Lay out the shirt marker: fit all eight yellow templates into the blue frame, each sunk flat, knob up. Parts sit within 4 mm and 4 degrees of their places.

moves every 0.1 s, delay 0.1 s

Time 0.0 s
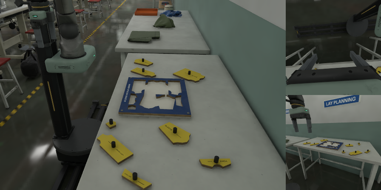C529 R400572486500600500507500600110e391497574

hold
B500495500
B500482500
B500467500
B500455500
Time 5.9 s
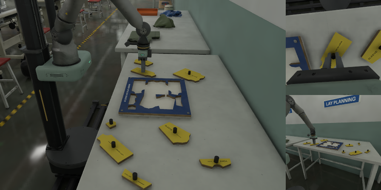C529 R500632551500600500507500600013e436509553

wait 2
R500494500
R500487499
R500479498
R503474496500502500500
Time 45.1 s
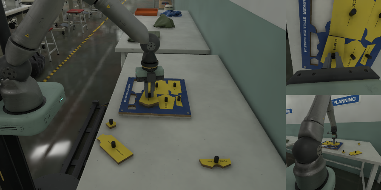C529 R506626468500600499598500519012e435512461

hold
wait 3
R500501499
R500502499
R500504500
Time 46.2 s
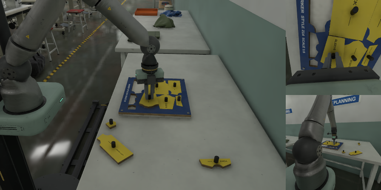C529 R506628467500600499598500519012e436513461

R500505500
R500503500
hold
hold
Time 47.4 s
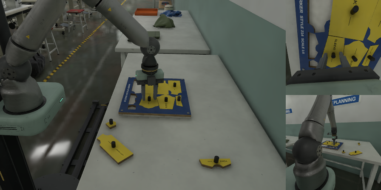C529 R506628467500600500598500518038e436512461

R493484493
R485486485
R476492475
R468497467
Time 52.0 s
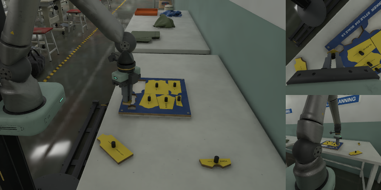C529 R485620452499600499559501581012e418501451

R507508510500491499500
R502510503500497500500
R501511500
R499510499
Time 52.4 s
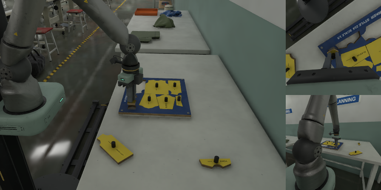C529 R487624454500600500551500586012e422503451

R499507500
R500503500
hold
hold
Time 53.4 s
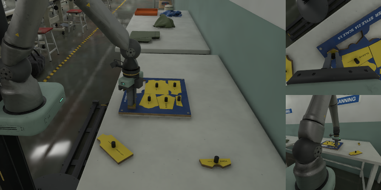C529 R488627454500600500552500586012e424504451

R500505500
R500505500
R500505500
hold
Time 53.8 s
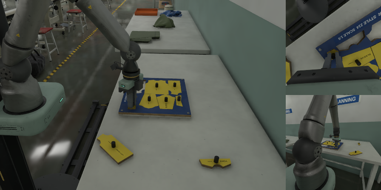C529 R488630454500600500552500586012e426505451

R500501500
hold
hold
R500501500500500500526
hold
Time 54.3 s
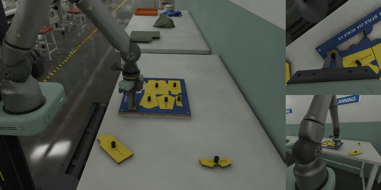C529 R488630454500600500552500586013e426505451

hold
hold
R500498500
R500494500
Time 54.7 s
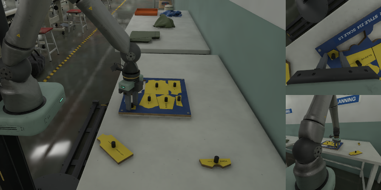C529 R488630454500600500552500586038e426505451

R500488500
R499483498
R497483489500501500500
R495487477500503500500
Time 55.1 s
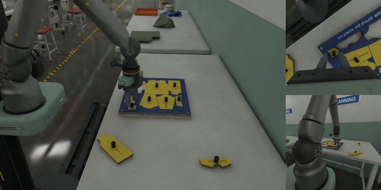C529 R487624452500600500552500585038e421503450

R492492463500505500500
R488497451500506500500
R486499444500506500500e493498479
R487500441500506500500e494500477
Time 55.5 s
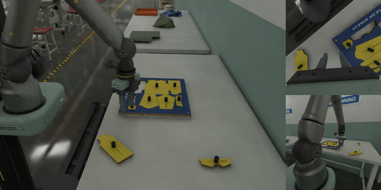C529 R482622432500600500559500581038e417501444

R487501441500507500500
R486503441500507500500
R487504445499506500500
R488505452499505500500
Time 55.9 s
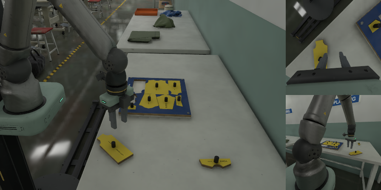C529 R477623407500600500567500574038e416503434

R492505465500504500500
R495505480
R498504492
R500502498499501500500
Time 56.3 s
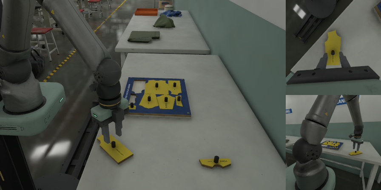C529 R474625396500600500569500572038e417504430

hold
hold
R500500500
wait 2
R500504500
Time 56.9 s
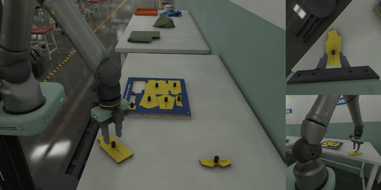C529 R474625396500600499570500571038e417504430

R500508500
R500511500
R500512500
R500511500
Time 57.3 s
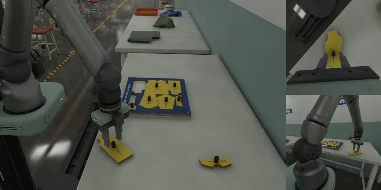C529 R474629396500600499570500571038e420506429

R500509500
R500505500
R500503500
hold
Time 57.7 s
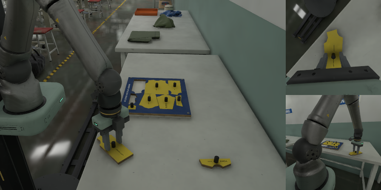C529 R474632396500600499570500571038e421507428

hold
R500500500500500500462
hold
hold
hold
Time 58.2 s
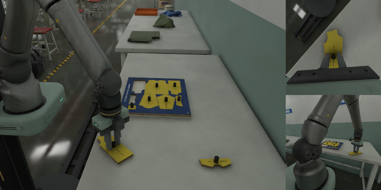C529 R474632396500600499570500571013e421507428

hold
hold
R500494500
R500487500
R501479502500499500500
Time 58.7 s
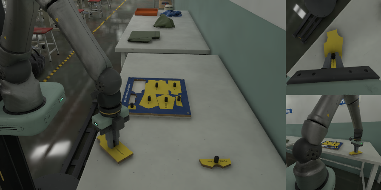C529 R474629396500600499570500571013e420506429

R501474506500496500500
R503477517500489500500
R506484531500481501500
R509492545500472501500
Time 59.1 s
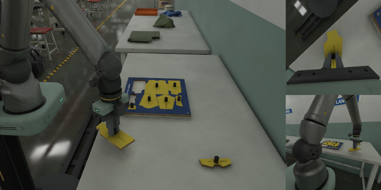C529 R476620404500600499557501582013e415502434

R510497556500465500500
R511499560501462500500
R512500562501462500500
R512500562500462500500
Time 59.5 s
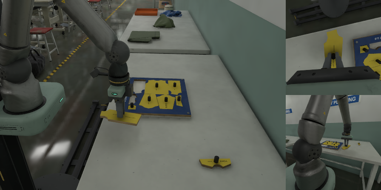C529 R481619429500600500505500600013e414500440

R511500562500461500500
R512500561501461500500
R512500561501462500500
R512500561500462500500
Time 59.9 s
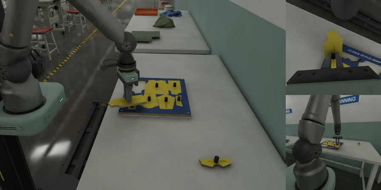C529 R485619456500600500448500585013e418501446

R511500562500462500500e518508508
R512500562501462500500
R511500561501462500500
R511500559500463500500
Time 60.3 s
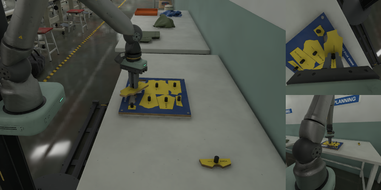C529 R490619484500600500409500542013e427506450

R510501555500466500500
R508503543501473500500
R506505529501482499500
R503508514500491499500
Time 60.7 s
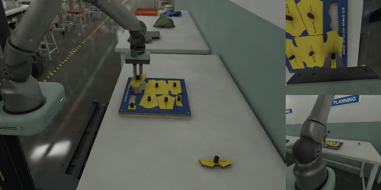C529 R494621503500600500400500501013e435512455

R501511505500497500500
R500511500
R500509499
R500506500
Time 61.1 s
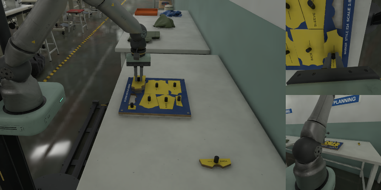C529 R494625504500600500400500499013e438514456

R500503500
hold
hold
R500500500
R500502500
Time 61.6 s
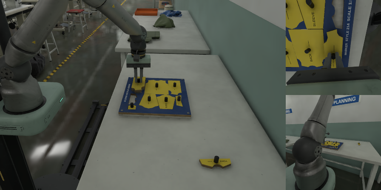C529 R494626504500600500400500499013e438514456

R500503499
R500504499
R500504500
R500505500
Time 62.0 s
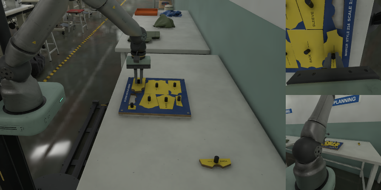C529 R494628504500600500400500499013e439515456

R500505500
R500506500
R500505500
R500503500
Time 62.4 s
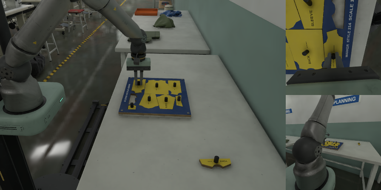C529 R494630504500600500400500499013e440516457

hold
hold
R500501500500500500526
hold
hold
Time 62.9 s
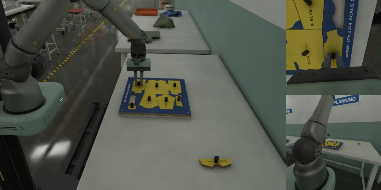C529 R494630504500600500400500499039e440516457

hold
R500498500
R500494500
R500488499
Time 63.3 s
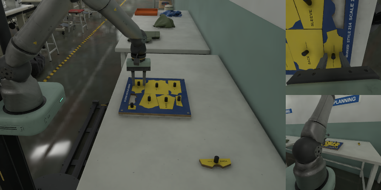C529 R494629504500600500400500499039e440515457

R501483497500501500500
R505483489501504500500
R511487477501509500500
R518492463502514500500
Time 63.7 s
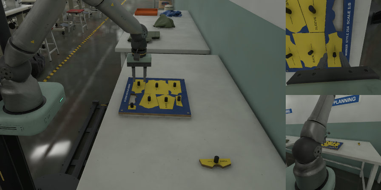C529 R496623499500600501400500506039e437513453

R524496451503518499500
R528499443503520499500
R528501441503521499500
R529501440503522499500
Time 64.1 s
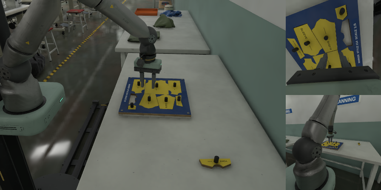C529 R508622475502600505406500534039e437513443

R529500440503522498500
R529500441503522498500
R529500441503521498500
R529500440503521497500
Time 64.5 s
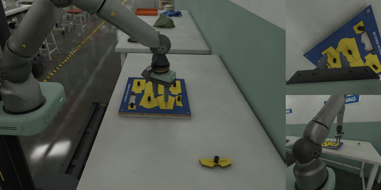C529 R521622449507599509423500563039e439518433

R529500440502522497500e508517476
R529500440502522497500
R529501440502521497500
R529500440502521497500
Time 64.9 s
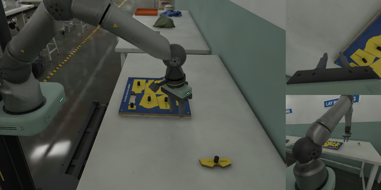C529 R534622423514599509448500585039e443527423

R529500439501522496500
R529501439501522496500
R529501440500521496500
R528503444500520497500
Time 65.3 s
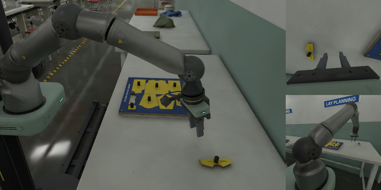C529 R547622396522598505478500598039e450540416

R524504451500518497500
R517505464500513497500
R510504480499507498500
R505503492499503499500
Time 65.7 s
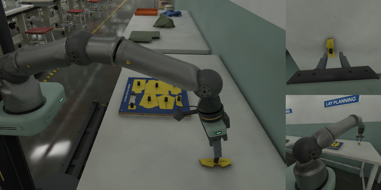C529 R555624380525597501498500600039e456556413

R503502497
hold
hold
hold
hold
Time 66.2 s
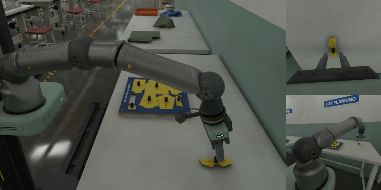C529 R555624379526597500499500600039e457557413

R500504500
R500508500
R500511500
R500512500
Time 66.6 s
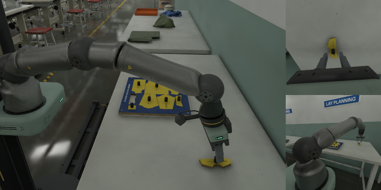C529 R555627379526597500499500600039e457558412

R500511500
R500509500
R499506500
hold
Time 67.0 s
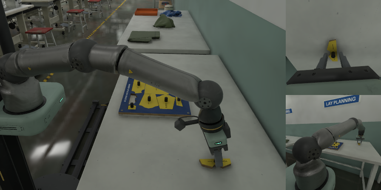C529 R555631379526597500499500600039e457559412

R500501500
hold
R501500500500500500461
hold
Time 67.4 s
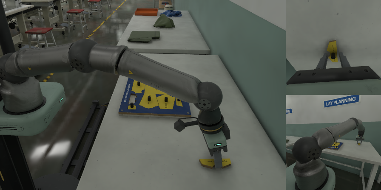C529 R555631379526597500499500600024e457560412

hold
hold
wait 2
R499494500
R499487501
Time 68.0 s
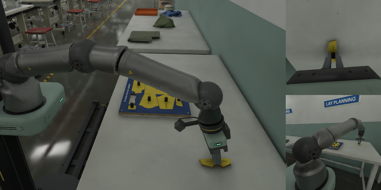C529 R555631379526597500499500600012e457559412

R499479502
R498475505500498500500
R490476515500493500500
R480483527501488500500
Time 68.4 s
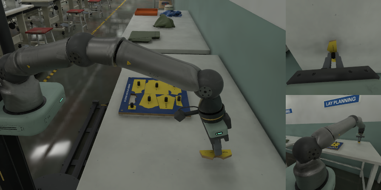C529 R553621382526597501494500600012e454551413

R472491540501482500500
R466497549500478500500
R463499554500476501500
R461500554500476501500
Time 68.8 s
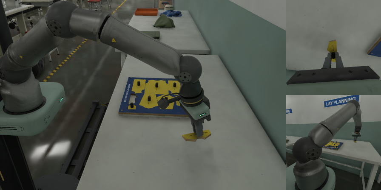C529 R539618402524597509464501593012e442530416

R462501554501476501500
R461501554501475501500
R462501554500475501500e478479504
R461500554500476500500e480481505
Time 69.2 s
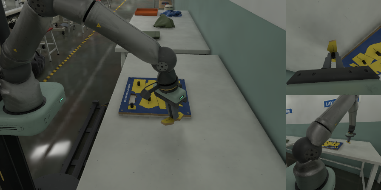C529 R522619426519597517432501574012e432518419

R461500554501476500500
R462500554501476501500
R462500553500476501500
R462500553500476501500
